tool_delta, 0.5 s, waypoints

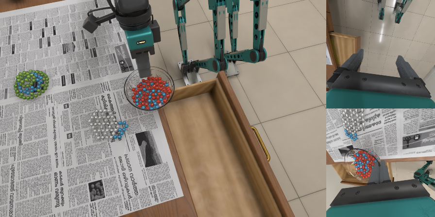R -47 432 297, 7 96 -27, -26 28 93, 4. L 348 199 467, 0 100 0, 96 0 28, 94. Camera 1253, 0 91 41, 100 0 0

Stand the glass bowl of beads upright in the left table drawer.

R473482503501500500496 L500500500
